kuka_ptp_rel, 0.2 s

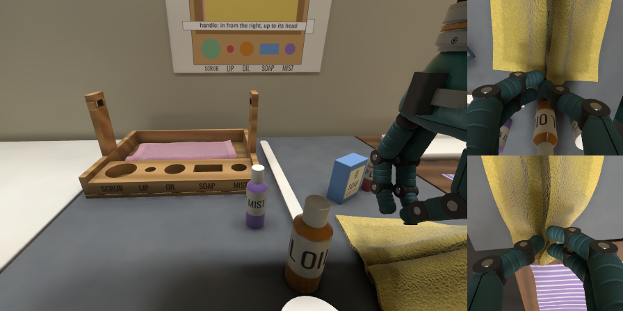R joints 80 114 -82 137 88 -62 52, 303 -386 853, 0 0 -100, 99 -15 0, 1, tips 0 -9 145, 12 10 146, -12 9 146. L joints 110 -1 -77 76 -94 86 -88, 332 -217 853, 0 0 -100, -99 13 0, 0, tips 0 1 143, 12 -9 146, -12 -16 146. Torso joints 431. Base. Head -9 26. Camera 194 -14 998, 89 -14 -43, -15 -99 0

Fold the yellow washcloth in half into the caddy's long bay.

R: PTP_REL {A1 0.00, A2 0.04, A3 0.00, A4 0.07, A5 -0.02, A6 0.00, A7 0.04}
R: GRIP(0.0)
L: PTP_REL {A1 0.00, A2 0.03, A3 0.00, A4 0.09, A5 -0.01, A6 0.01, A7 0.07}
L: GRIP(17.3)
L: SET_thumb({thumb_x 0.0, thumb_y 15.1, thumb_z 3.5})
L: SET_index({index_x 0.0, index_y -12.9, index_z 1.7})
L: SET_middle({middle_x 0.0, middle_y -9.5, middle_z 1.8})
